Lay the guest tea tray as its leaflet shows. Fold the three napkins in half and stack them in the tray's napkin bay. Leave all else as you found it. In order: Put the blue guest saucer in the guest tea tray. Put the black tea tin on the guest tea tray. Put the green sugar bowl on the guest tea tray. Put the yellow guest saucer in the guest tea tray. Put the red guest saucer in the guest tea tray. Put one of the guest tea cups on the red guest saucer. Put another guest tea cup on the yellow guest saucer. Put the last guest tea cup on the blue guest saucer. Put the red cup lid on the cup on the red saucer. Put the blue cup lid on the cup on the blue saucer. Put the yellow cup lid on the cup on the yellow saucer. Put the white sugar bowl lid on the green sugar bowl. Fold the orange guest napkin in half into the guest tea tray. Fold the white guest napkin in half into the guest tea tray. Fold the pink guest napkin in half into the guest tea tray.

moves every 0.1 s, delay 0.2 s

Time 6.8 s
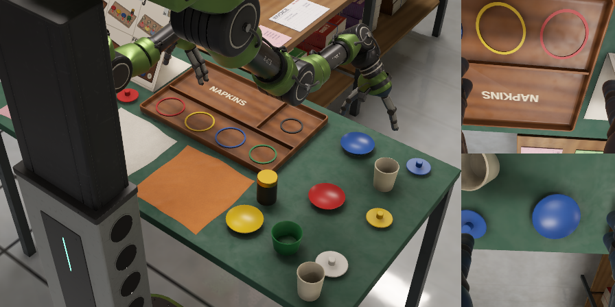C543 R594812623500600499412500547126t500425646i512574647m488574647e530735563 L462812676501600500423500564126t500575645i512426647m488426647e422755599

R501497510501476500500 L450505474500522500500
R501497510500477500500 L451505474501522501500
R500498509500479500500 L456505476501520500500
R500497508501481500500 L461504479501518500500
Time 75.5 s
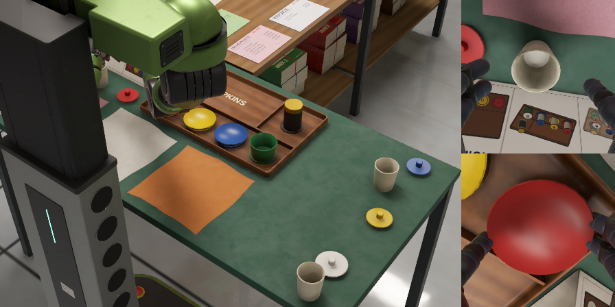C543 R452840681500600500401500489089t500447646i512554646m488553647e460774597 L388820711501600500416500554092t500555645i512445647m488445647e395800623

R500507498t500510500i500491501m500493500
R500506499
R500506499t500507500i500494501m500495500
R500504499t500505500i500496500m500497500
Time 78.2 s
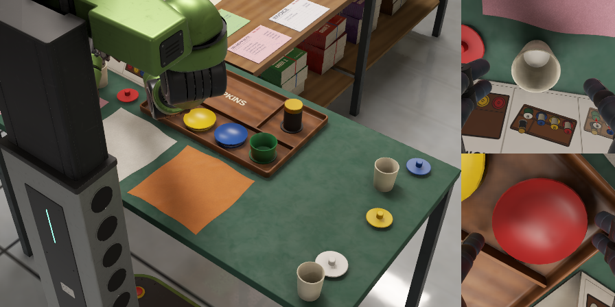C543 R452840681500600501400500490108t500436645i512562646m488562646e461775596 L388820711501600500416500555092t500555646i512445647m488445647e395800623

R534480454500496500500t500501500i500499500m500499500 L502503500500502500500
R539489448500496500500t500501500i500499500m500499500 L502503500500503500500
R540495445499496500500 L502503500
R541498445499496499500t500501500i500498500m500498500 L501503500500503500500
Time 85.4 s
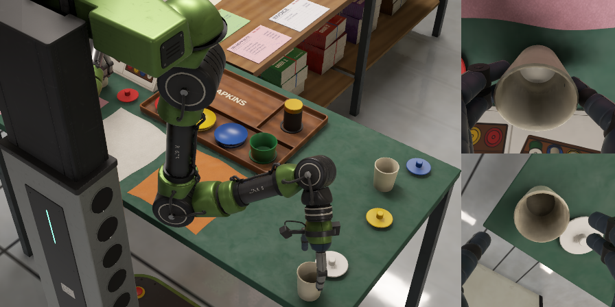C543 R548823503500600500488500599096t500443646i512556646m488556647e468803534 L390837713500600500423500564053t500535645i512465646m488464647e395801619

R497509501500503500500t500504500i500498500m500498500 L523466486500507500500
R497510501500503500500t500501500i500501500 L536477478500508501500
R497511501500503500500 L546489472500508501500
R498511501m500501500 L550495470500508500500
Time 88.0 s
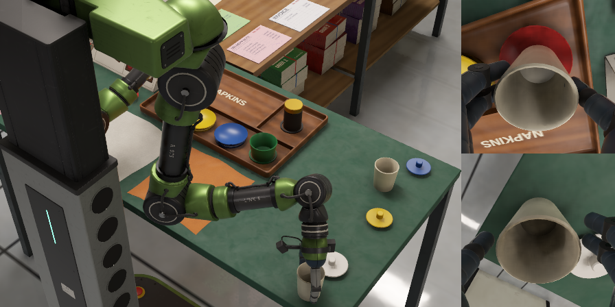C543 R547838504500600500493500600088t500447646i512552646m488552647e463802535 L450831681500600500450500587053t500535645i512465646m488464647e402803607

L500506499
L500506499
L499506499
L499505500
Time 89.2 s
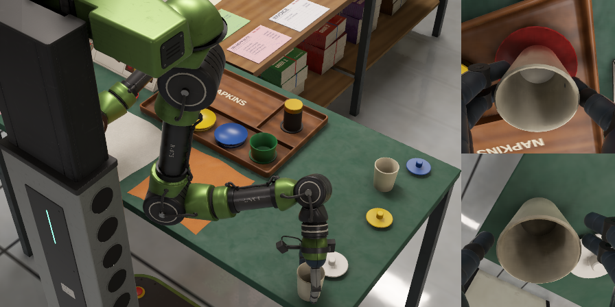C543 R547838504500600500493500600088t500447646i512552646m488552647e463802535 L451836681500600500450500587053t500535645i512466646m488464646e401803606

hold
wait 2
Rt500504500i500494501m500495500 Lt500493499i500506499m500507499
Rt500511500i500487501m500488500 L500500500t500498500i500502500m500502500
Rt500511500 Lt500501500i500499500m500499500
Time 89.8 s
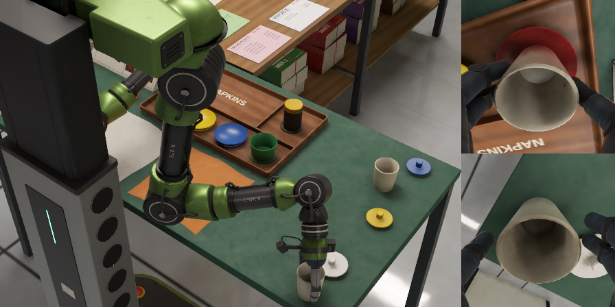C543 R547838504500600500493500600088t500447646i512552646m488552647e463802535 L451836680500600500450500587053t500535645i512466646m488464647e401803606

Rt500511500i500488500m500488500 Lt500502500i500497500m500498500
Rt500511500i500490500m500490500 Lt500503500i500496500m500496500
Rt500503500i500497500m500497500 Lt500504500i500495500m500495500
Rt500503500i500497500m500497500 Lt500513500i500488500m500488500
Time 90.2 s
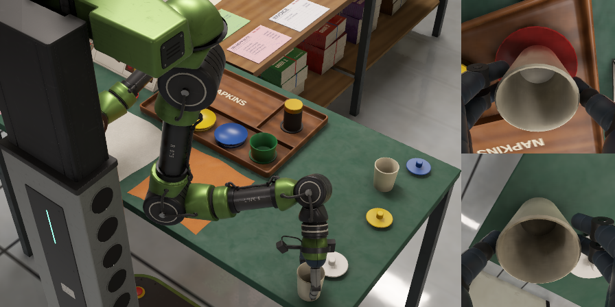C543 R547838504500600500493500600063t500459646i512539647m488539647e463802535 L451836681500600500450500587057t500537645i512464646m488463647e401803606

Rt500502499 Lm500490500
Rt500507499i500494499m500495499 Lt500509500
Rt500511498i500491499m500492499
Rt500511498i500490498m500491498
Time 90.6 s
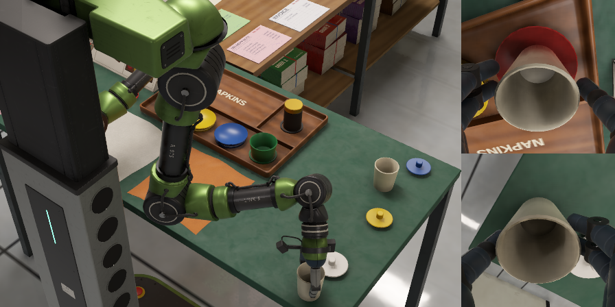C543 R547838504500600500493500600056t500463646i512536647m488536647e463802535 L451836681500600500450500587078t500548645i512453647m488453647e401803606

Rt500512498i500490498m500490499
hold
hold
hold
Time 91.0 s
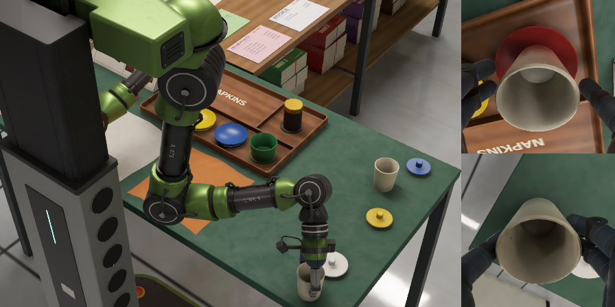C543 R547838504500600500493500600053t500464645i512534647m488535646e463802535 L451836681500600500450500587082t500550645i512452646m488451647e401803606

hold
hold
R499499500
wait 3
R499490499500499500500 L499489499
R499481499500498500500 L499480499
R499474499500497500500 L499471499
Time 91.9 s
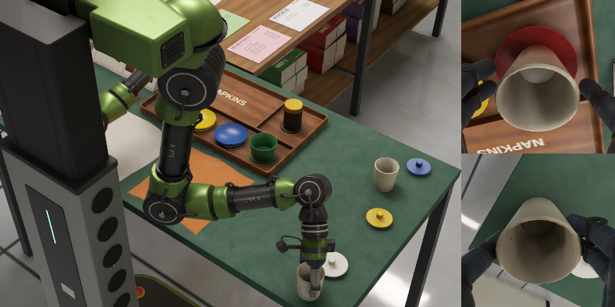C543 R547838505500600500493500600053t500464645i512534647m488535647e463802535 L451836681500600500450500587082t500550645i512452646m488451647e401803606

R499472499500497500500 L499469499
R499472500501497500500 L499469499
R499473500501497500500 L499471500
R499481500 L499479500
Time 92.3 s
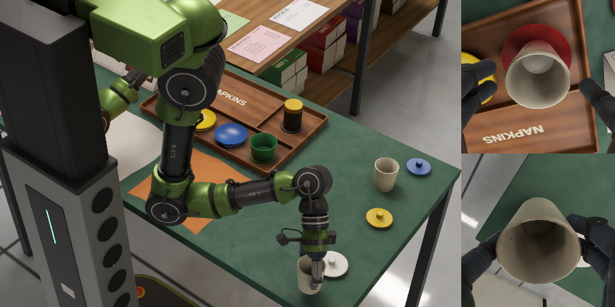C543 R547830504500600499490501600053t500464645i512534647m488535647e464802535 L451827680500600500450500587082t500550645i512452646m488451647e402803608

R499489499500498500500
L499496499500499500500
hold
hold
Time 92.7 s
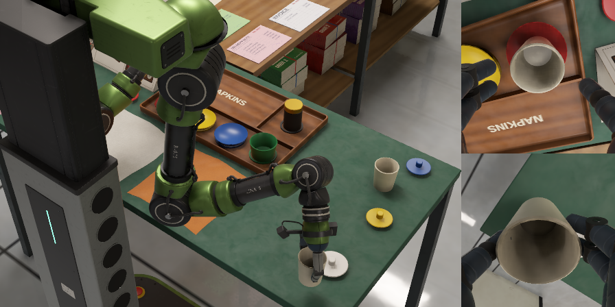C543 R547824505500600500488500599053t500464645i512534647m488535647e466802535 L451821680500600500450500587082t500550645i512452646m488451647e404802610

hold
R500499507500497500500 L497500501
R502499516500493500500 L495499502500499500500t500498500i500501500m500501500
R504498528500487499500 L492499503500498500500t500499500
R505498537500483499500 L489499503500497500500
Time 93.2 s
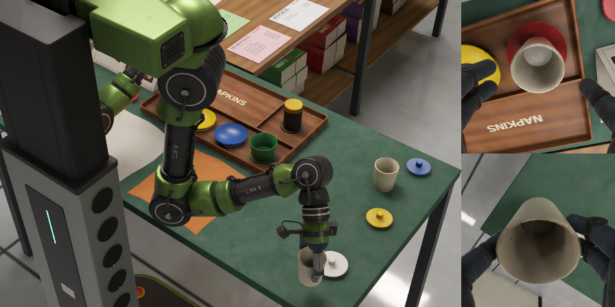C543 R547824505500600500487500599053t500464645i512534647m488535647e466802535 L451821680500600500449500586082t500550645i512452646m488451647e404802610

R505497544500480499500 L487500504500497500500t500499500m500501500
R503497548500478500500 L486500504500497500500
R500498551501476500500 L485500505500497500500t500495500i500503500m500503500
R497498552501476500500 L485500505500496500500t500498500i500502500
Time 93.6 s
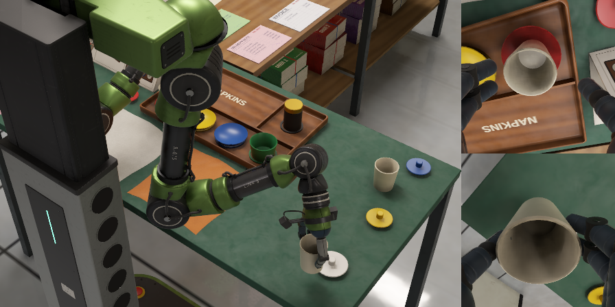C543 R548824516500600499470501595053t500464645i512534647m488535647e463802532 L448821682500600500447500585080t500549645i512452646m488452647e404802610

R492499552501476500500 L485499505500496500500t500496500i500503500m500503500
R489499552501476500500 L485499505500496500500t500499500
R486499552501476500500 L485499505500496500500
R484499553501475500500 L485500505500496500500t500499500
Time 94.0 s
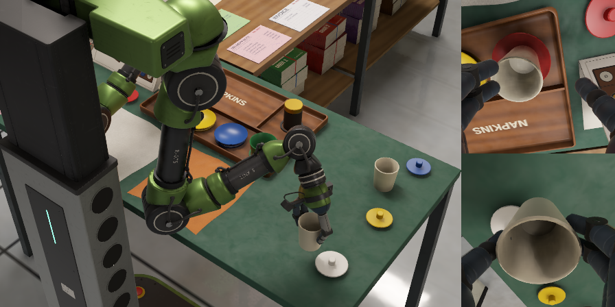C543 R548823533501600499446501584053t500464645i512534647m488535647e462801527 L443821683500600500444500583075t500546645i512454646m488454647e402802610

R484499553501475500500 L485500505500496500500t500500501i500501500m500501500
R483500553501475501500 L486499505500496500500t500499500
R483500552501476501500 L486499505500496500500t500496500i500503500m500503500
R481500551501476501500 L486499505500496500500t500498500i500502500
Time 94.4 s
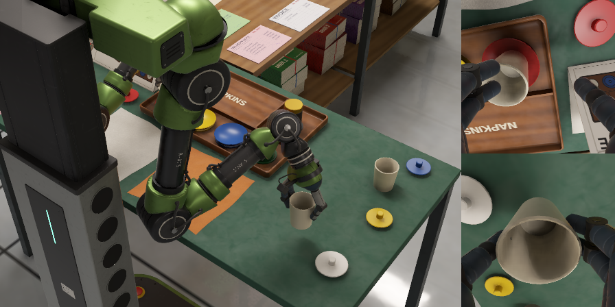C543 R543823550501600499425501566053t500464645i512534647m488535647e462801520 L438821685500600500440500580073t500545645i512455646m488455647e401802610

R477500551501477500500 L485500505500497500500t500497500i500504500m500503500
R473499552501478500500 L485500505501497500500t500499500i500502500
R468499552501480500500 L485500505501497500500t500500499i500501500
R464499552501481501500 L485499505500496500500t500499500i500501500
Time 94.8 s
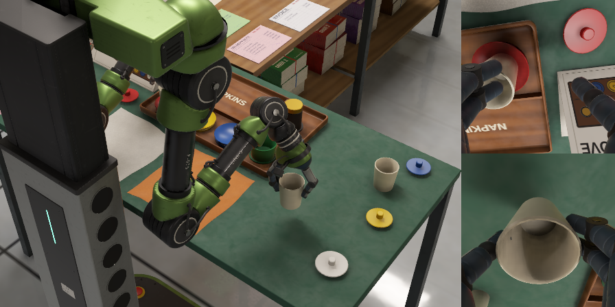C543 R537823567501600499410501543053t500464645i512534647m488535647e467801517 L434821687500600500437500577068t500542646i512457646m488458647e401802610

R461500551501482501500 L485499505500496500500t500500501m500501500
R459500551501482501500 L486499505500496500500t500499500
R459500551501482501500 L486500505500496500500t500496500i500503500m500503500
R459499551501482501500 L486500504500496500500t500498500i500502500
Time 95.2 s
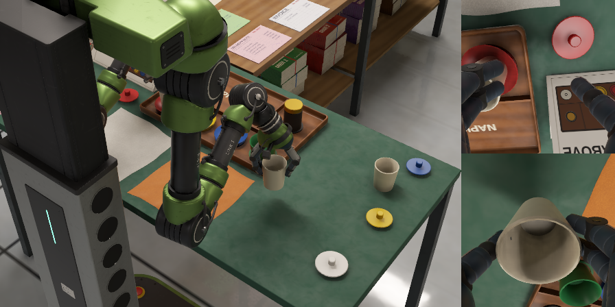C543 R526823584501600499403501522053t500464645i512534647m488535647e474802517 L429821689500600500434500575066t500542645i512459646m488458647e400803610

R459499551501482501500 L485501504500496500500t500497500i500503500m500503500
R459499551501482501500 L485502504500496500500t500499500i500501500m500501500
R459499552500482501500 L486503505500496500500t500500499i500501500m500501500
R460500552500482501500 L487505504500496500500t500499500
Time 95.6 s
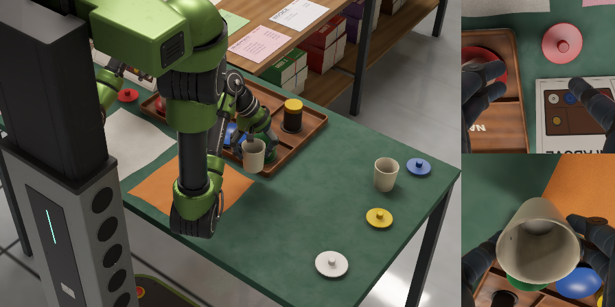C543 R513823601501600500400501502053t500464645i512534647m488535647e480803524 L425821691500600500430501572061t500539646i512461647m488461647e399803610

R462500553500486501500 L488507504500496500500t500496500i500503500m500503500
R465500554501490501500 L488509503t500498500
R467500556501494500500 L490510502501498500500t500497500i500503500
R468500556501495500500 L491511502501498500500t500499500i500502500m500502500
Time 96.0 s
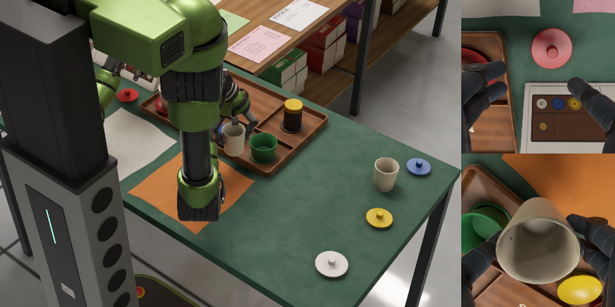C543 R499824618501600499402501482053t500464645i512534647m488535647e481803536 L420822692501600499427501568059t500538645i512462647m488462647e398803610

R469500557501496500500 L493512502t500500501
R469500556501496501500 L494513501500498500500t500499500
R470500557501497501500 L495513500t500496500i500503500m500503500
R471501555501497501500 L495513500500498500500t500499500i500501500m500501500
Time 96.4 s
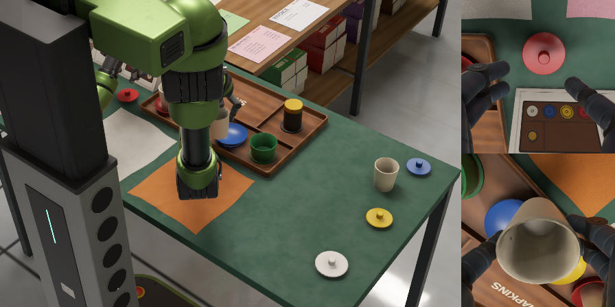C543 R489824636501600499403501476053t500464645i512534647m488535647e479801553 L417826693501600500425500567054t500535645i512464647m488464647e397803608

R475505549501497500500 L495512500t500496499i500503499m500503499
R480511539 L495510500t500501500i500501500m500501500
R486515526 L497507500500499500500
R492516515 L498505499
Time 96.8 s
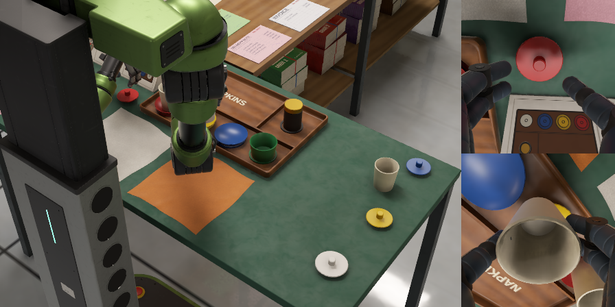C543 R479825655501600499404500472053t500464645i512534647m488535647e475796569 L415831694501600500424501565050t500533646i512466646m488466647e397803607

R497511506
hold
hold
hold
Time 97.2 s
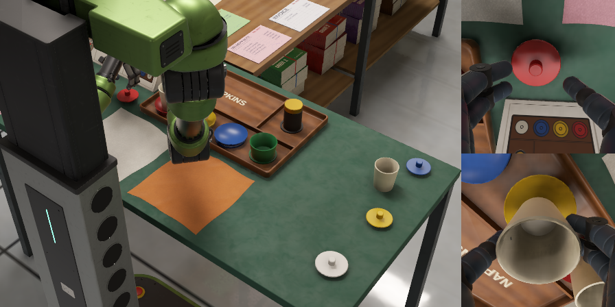C543 R475830662501600500404501471053t500464645i512534647m488535647e473793574 L414833694501600499424501564050t500534646i512467647m488467647e396803607

hold
hold
hold
L501498499
R501499498
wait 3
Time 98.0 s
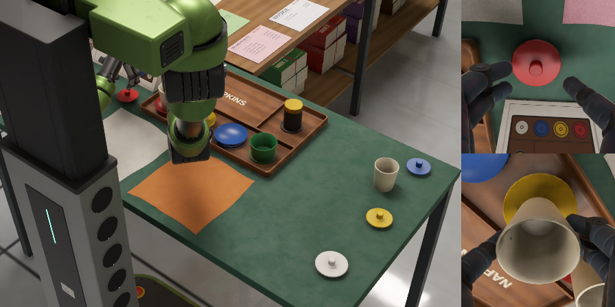C543 R475830662501600500404501471053t500464645i512534647m488535647e473793574 L414833694501600499424501564050t500534646i512467647m488467647e396803607

hold
R500501498
R499503498500499501500
R499505497
R499505497
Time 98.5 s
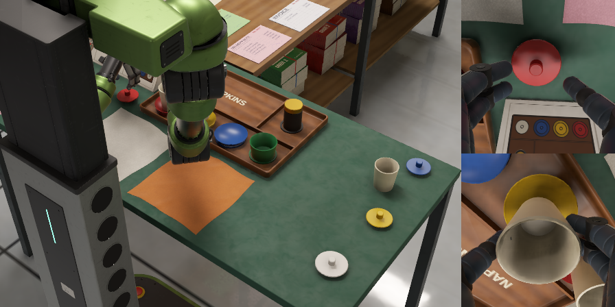C543 R475831662501600500404501471053t500464645i512534647m488535647e473793574 L414833694501600499424501564050t500534646i512467647m488467647e396803607

R500505497
R500505498
R500506499
R500506499
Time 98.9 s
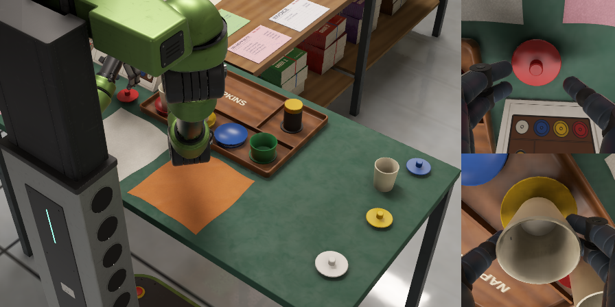C543 R475833662500600500404500471053t500464645i512534647m488535647e474794573 L414833694501600499424501564050t500534646i512467647m488467647e396803607

R500506499
R500505498
R500505498
R500505498
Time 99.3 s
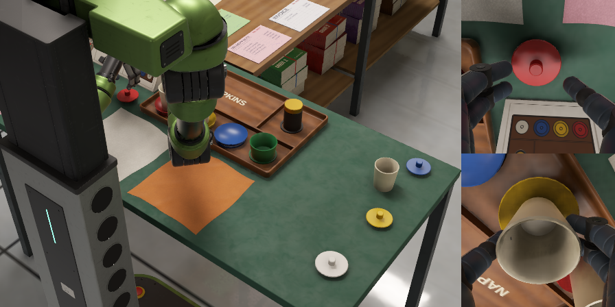C543 R475835662500600500404500470053t500464645i512534647m488535647e474794573 L414833694501600499424501564050t500534646i512467647m488467647e396803607

hold
R500499499
hold
hold
hold
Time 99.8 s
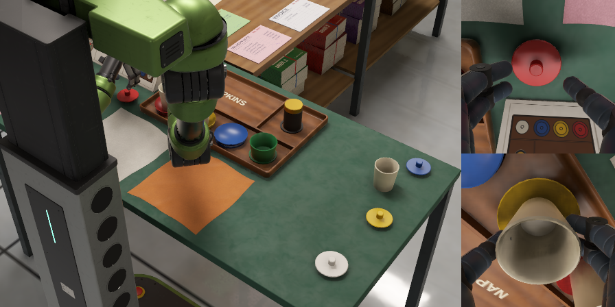C543 R475836662500600500404500470053t500464645i512534647m488535647e474794572 L414833694501600499424501564050t500534646i512467647m488467647e396803607

Rm500490498
hold
Rt500510499i500492499m500491498
Rt500504500i500496500m500496500
Rt500499500i500501500m500501500
Rt500498500i500502500m500502500
Rt500497500i500503500m500503500
Rt500497500i500504500m500504500
Rt500491500i500510500m500509500
Rt500489500i500512500m500512500
hold
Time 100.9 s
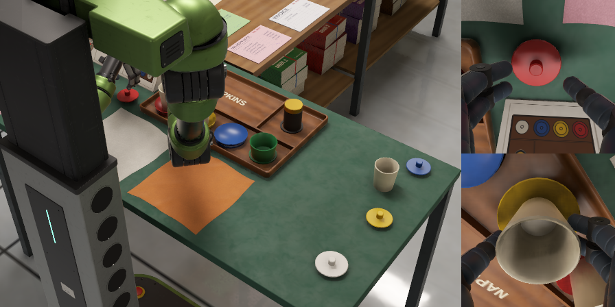C543 R475836662500600500404500470059t500461645i512537647m488538647e474794573 L414833694501600499424501564050t500534646i512467647m488467647e396803607

hold
Rm500502500
R500493499
R500483499
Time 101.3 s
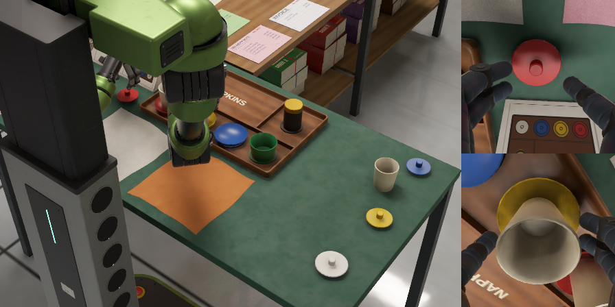C543 R475836662500600500404500470080t500451646i512548647m488548647e474794573 L414833694501600499424501564050t500534646i512467647m488467647e396803607

R500474499
R500470498
R501469499
R501469499
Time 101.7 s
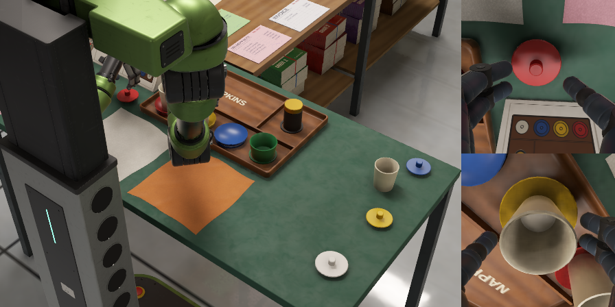C543 R475832662500600500404500470081t500450645i512549647m488549647e473794573 L414833694501600499424501564050t500534646i512467647m488467647e396803607

R501476499
R500486498
R500494498
hold
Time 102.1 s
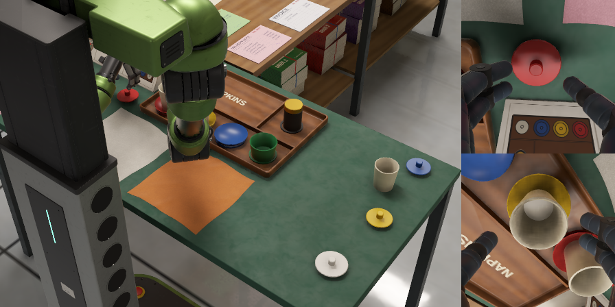C543 R475822662500600500404500470081t500450645i512549647m488549647e473793575 L414833694501600499424501564050t500534646i512467647m488467647e396803607

hold
hold
R507499494
R515498488500501500500t500499500i500501500m500501500
R527498479500502500500
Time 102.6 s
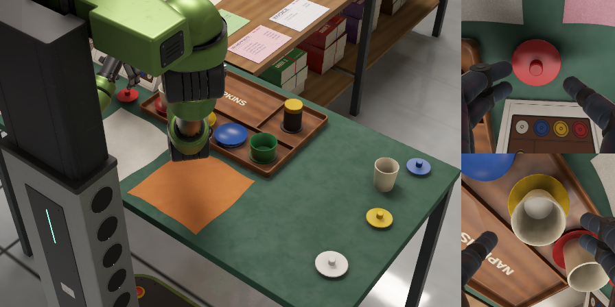C543 R475821662500600500404500470081t500450645i512549647m488549647e473792576 L414833694501600499424501564050t500534646i512467647m488467647e396803607

R536497473500503500500t500498500i500502500
R543497467500503500500m500501500
R547497464500503500500m500502500
R550497462500504499500t500499500i500501500
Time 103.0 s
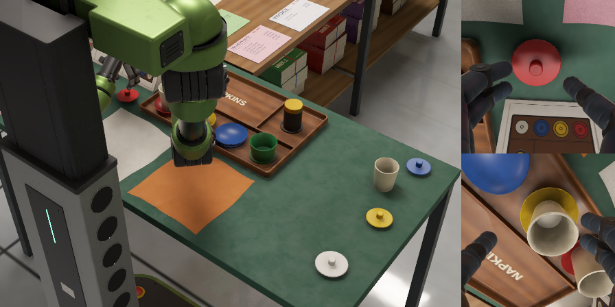C543 R482820657500600500404500472083t500449645i512549647m488550647e476795571 L414833694501600499424501564050t500534646i512467647m488467647e396803607

R551497462499504499500t500499500i500502500
R551496462499504499500
R550496462499503500500t500498500m500502500
R550497463500503500500
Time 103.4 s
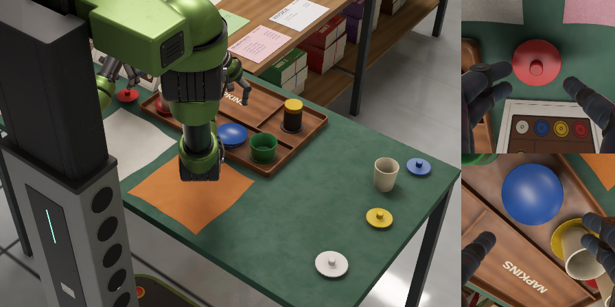C543 R498820645500600500403500476086t500448646i512551647m488551647e481799562 L414833694501600499424501564050t500534646i512467647m488467647e396803607

R550497463500504499500i500501500
R552498464500505499500
R553498466500506499500
R554500468500508499500
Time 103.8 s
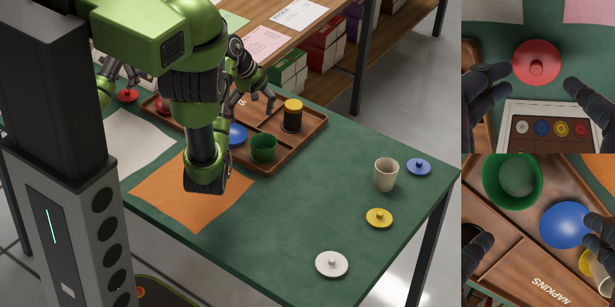C543 R515819633499600500402499480088t500447646i512552647m488552647e485801554 L415833694501600499424501564050t500534646i512467647m488467647e396803607

R555500471500510499500t500499500i500501500m500501500
R556501472500511499500
R557502474500512500500
R557502475500512500500t500499500i500501500
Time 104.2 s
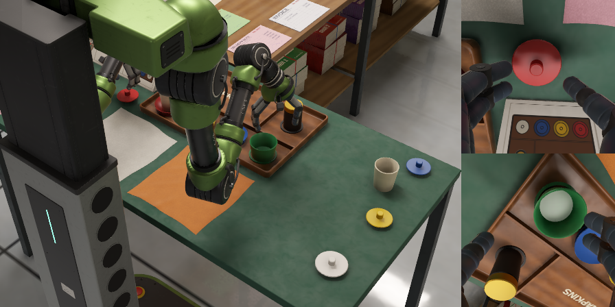C543 R533818623500600500401500488089t500446646i512552647m488553647e488802549 L415833694501600499424501564050t500534646i512467647m488467647e396803607

R557502475500512499500
R557501475499512499500
R557502475499512499500t500499500i500501500m500501500
R557502475500512499500
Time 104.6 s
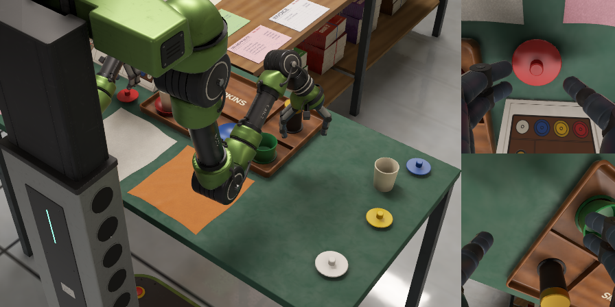C543 R552819615499600500400499501091t500445646i512553647m488553647e493801550 L415833694501600500424501564050t500534646i512467647m488467647e396803607

R557502475500512499500t500499500i500501500m500502500
R557501475500512499500
R557501475500512499500
R557502475500512499500
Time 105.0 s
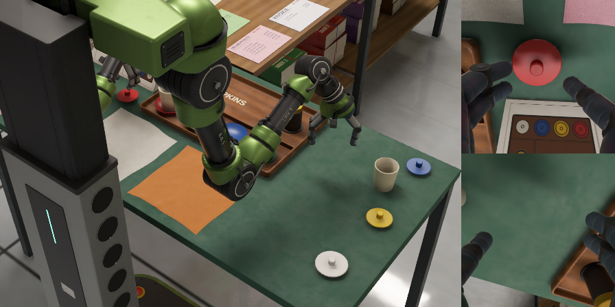C543 R571820608500600500401500515092t500445646i512554647m488554647e500799552 L415833694501600500424501564050t500534646i512467647m488467647e396803607

R556502475500512499500t500499500i500501500
R551501477500511499500
R544501480500510499500
R534500484500508499500
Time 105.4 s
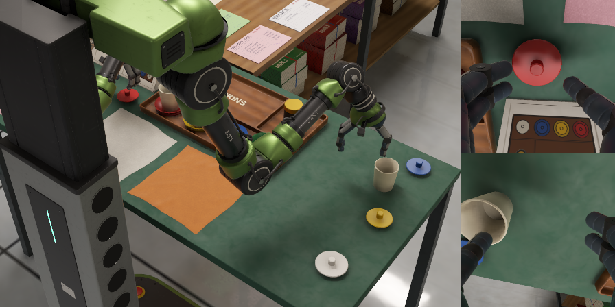C543 R590821600499600500404499528093t500444646i512554647m488555647e510796555 L415833694501600500424501564050t500534646i512467647m488467647e396803607

R524500489
R514499493500503499500
hold
hold
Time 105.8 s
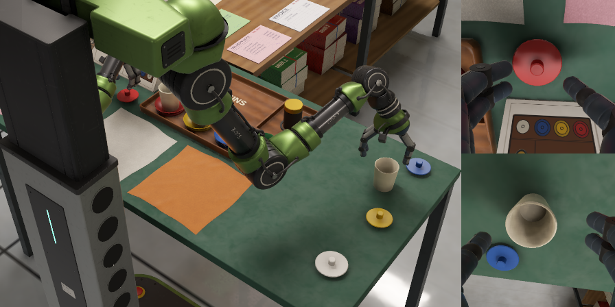C543 R603821594500600500407500538094t500444646i512555647m488555647e518793556 L415833694501600500424501564050t500534646i512467647m488467647e396803607

hold
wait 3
R498499501
hold
hold
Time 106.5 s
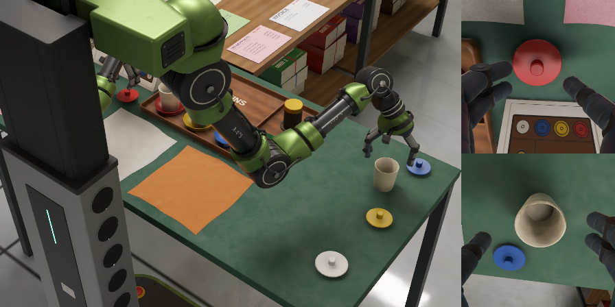C543 R605821594500600500408500539094t500444646i512555647m488555647e519792556 L415833694501600500424501564050t500534646i512467647m488467647e396803607

hold
hold
R500510502t500502500i500499500m500499500
R501521504t500506500i500496500m500496500
R501530505500500501500t500501500i500500499m500499500
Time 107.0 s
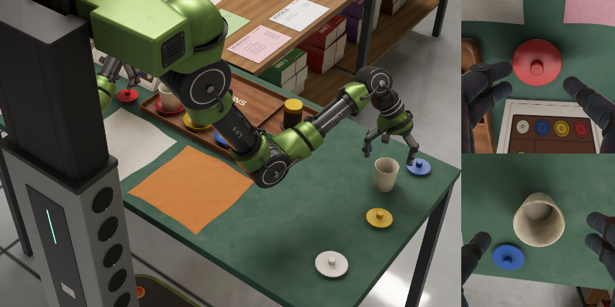C543 R604821594500600500408500539094t500444646i512555647m488555647e519792556 L415833694501600500424501564050t500534646i512467647m488467647e396803607

R500533504t500505500i500496500m500496500
R500533502t500501500i500499500m500499500
R499532500t500500499i500499500
R499522499t500499500
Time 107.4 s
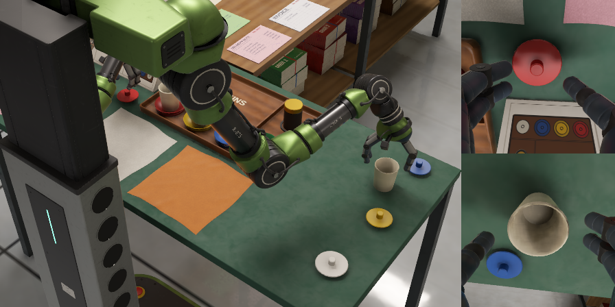C543 R605830596499600500408500539089t500447646i512553647m488553647e518792556 L415833694501600500424501564050t500534646i512467647m488467647e396803607

R499512499
Rt500499500
hold
hold
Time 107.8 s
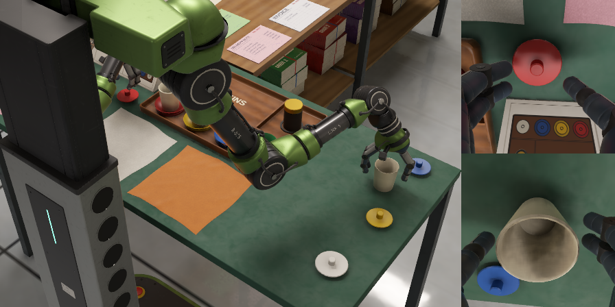C543 R605838596499600500408499539087t500447645i512552647m488552647e517793556 L415833694501600500424501564050t500534646i512467647m488467647e396803607

Rt500504500i500496500m500497500
Rt500512500i500488500m500489500
Rt500512500i500488500
Rt500512500i500488500m500489500
Rt500510500i500490500m500489500
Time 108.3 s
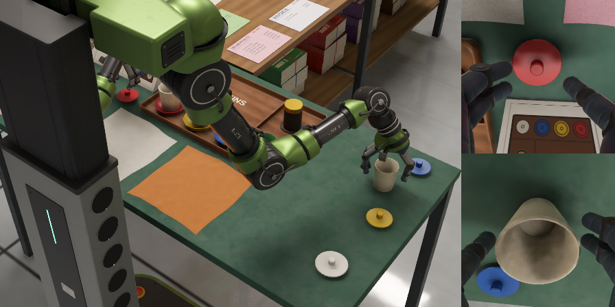C543 R605838596499600500408500539081t500450645i512548647m488549647e517793556 L415833694501600500424501564050t500534646i512467647m488467647e396803607

Rt500504500i500497500m500497500
Rt500503500i500497500m500498500
Rm500499500
Rt500506499i500495499m500495499
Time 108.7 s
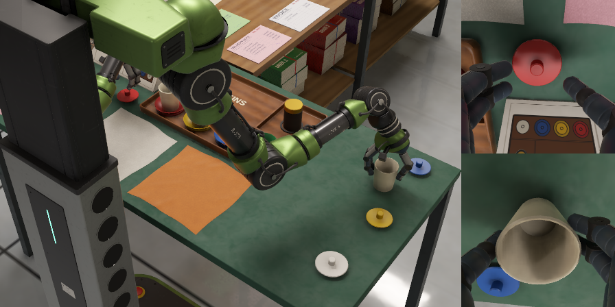C543 R605838596499600500408500539057t500463645i512536647m488537647e517793556 L415833694501600500424501564050t500534646i512467647m488467647e396803607

Rt500510498i500492499m500492499
Rt500512498i500491499m500491499
Ri500490499m500491499
hold
Rt500511498
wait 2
R498490500
R496480500500499499500
R494467501
